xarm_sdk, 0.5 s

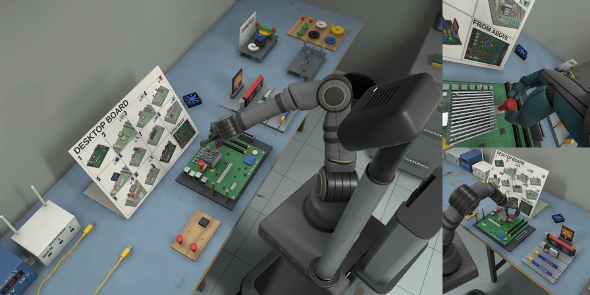R 476 87 76, 0 0 -100, 87 -49 0, 22, tips 8 21 103, 21 54 104, 9 58 105. Base. Camera -167 651 1157, 45 -41 -79, -67 -74 0
arm.set_servo_cartesian([475.6, 86.9, 76.2, -179.8, 0.1, 60.9])
arm.set_gripper_position(231)
arm.move_thumb(7.6, 21.2, 103.3)
arm.move_index(21.1, 53.6, 104.4)
arm.move_middle(8.9, 57.9, 105.1)
base.move(0.0, 0.0, 0.0)

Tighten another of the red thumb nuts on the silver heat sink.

arm.set_servo_cartesian([474.4, 87.2, 77.0, -180.0, -0.2, 87.6])
arm.set_gripper_position(256)
arm.move_thumb(12.2, 21.7, 104.3)
arm.move_index(20.2, 56.3, 105.4)
arm.move_middle(5.7, 57.1, 105.1)
base.move(0.1, 0.1, 0.0)
